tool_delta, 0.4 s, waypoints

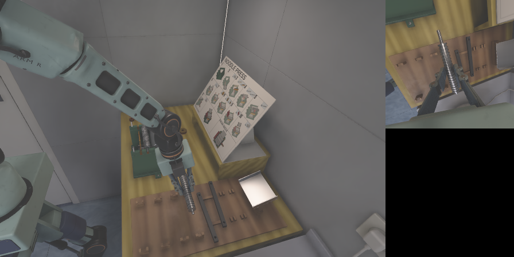R -1 570 412, 21 98 6, 94 -22 26, 24. Base. Camera 700, 3 62 79, 100 -4 0

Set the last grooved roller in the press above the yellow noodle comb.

R609460428475500499488 B500500500
